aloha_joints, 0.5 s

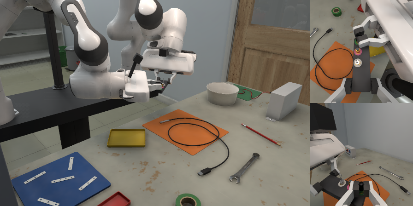R joints -100 -43 127 113 160 65 44, 654 84 196, 54 84 0, 84 -54 -1, 7. L joints 17 5 4 133 69 22 86, 605 154 185, 36 -52 -77, -81 -59 1, 32. Camera 1263 -412 499, -71 56 -43, 62 79 2
[0.292, 0.092, 0.075, 2.313, 1.210, 0.382, 1.494, 0.40, -1.743, -0.743, 2.219, 1.971, 2.794, 1.136, 0.763, 0.09]

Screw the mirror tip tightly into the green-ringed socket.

[0.292, 0.093, 0.075, 2.312, 1.212, 0.383, 1.491, 0.00, -1.741, -0.742, 2.219, 1.968, 2.795, 1.131, 0.763, 0.27]
